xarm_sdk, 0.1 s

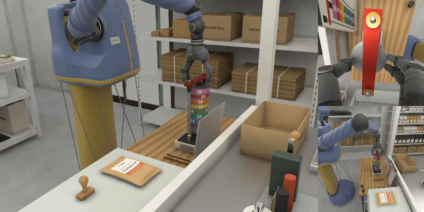R 716 -118 1091, 3 -1 -100, -100 0 -3, 81, tips 0 -53 176, 15 52 178, -15 50 178. Base. Camera 1409 -1475 1556, -53 77 -36, 83 55 -4
arm.set_servo_cartesian([716.2, -117.6, 1091.1, -178.5, -0.3, -90.0])
arm.set_gripper_position(454)
arm.move_thumb(0.0, -53.3, 176.2)
arm.move_index(15.2, 51.6, 178.3)
arm.move_middle(-15.2, 49.6, 178.4)
base.move(0.0, 0.0, 0.0)

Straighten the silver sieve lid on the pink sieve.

arm.set_servo_cartesian([715.2, -117.7, 1083.1, -180.1, -0.3, -89.9])
arm.set_gripper_position(441)
arm.move_thumb(0.0, -53.0, 177.1)
arm.move_index(15.2, 48.6, 178.3)
arm.move_middle(-15.2, 48.6, 178.4)
